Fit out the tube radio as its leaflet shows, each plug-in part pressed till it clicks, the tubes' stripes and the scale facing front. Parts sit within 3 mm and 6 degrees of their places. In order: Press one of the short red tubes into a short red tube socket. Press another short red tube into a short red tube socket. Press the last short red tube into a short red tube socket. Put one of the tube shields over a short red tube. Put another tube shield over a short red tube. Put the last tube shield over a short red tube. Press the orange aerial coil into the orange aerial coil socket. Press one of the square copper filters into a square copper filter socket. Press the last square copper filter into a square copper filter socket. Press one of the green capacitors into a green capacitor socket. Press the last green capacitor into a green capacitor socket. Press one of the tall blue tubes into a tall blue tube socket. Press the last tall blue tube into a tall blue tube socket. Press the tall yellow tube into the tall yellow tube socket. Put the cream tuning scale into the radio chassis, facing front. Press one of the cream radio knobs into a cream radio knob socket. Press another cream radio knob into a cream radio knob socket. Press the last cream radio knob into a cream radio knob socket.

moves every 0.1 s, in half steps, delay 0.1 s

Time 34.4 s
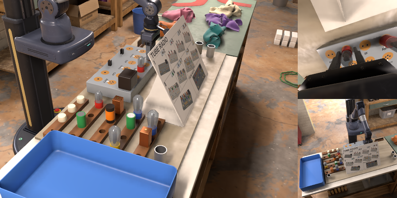C535 R509670584502600500464501407041e450551601

R496438498
R495412493
R489400487502500500503
R479402469
R469420450
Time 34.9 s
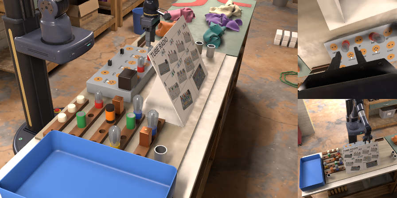C535 R507647581502600501464502407044e437543603

R456460429
R447498415
R444516409
R442518407
R442518407
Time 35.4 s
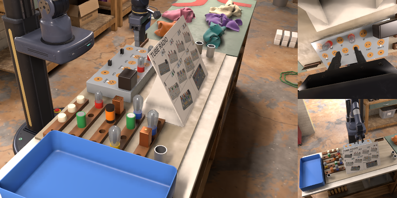C535 R493645558502600501464502407044e430541595

R444516409
R442516407
R444516407
R444518407
R444518409
